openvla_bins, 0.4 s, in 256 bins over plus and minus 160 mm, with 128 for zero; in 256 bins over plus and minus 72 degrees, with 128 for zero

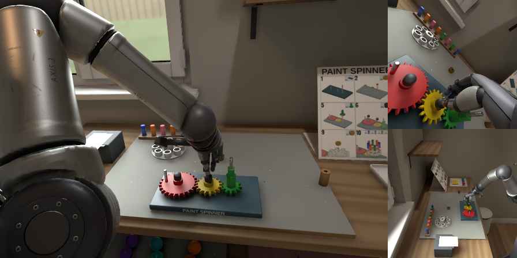R 38 101 592, 7 89 44, 33 -44 83, 6, tips 13 29 106, 20 48 105, 5 48 106, -8 34 56. Base. Camera 435, -6 -90 -43

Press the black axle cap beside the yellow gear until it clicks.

128 129 127 128 128 128 40 129 138 126 128 128 128 128 128 128 128 128 128 128 128 128
